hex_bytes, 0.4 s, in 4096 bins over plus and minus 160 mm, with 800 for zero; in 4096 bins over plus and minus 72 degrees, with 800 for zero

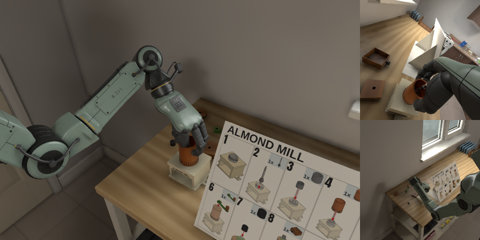R -9 590 639, 1 100 0, 67 -1 -74, 48, tips 10 22 148, 33 88 150, 8 91 150, -13 49 73. Camera 727, -4 62 78, 100 6 0

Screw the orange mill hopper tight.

7F68068007FD7F8833B5C8418107FD8008008008008008008008187C4
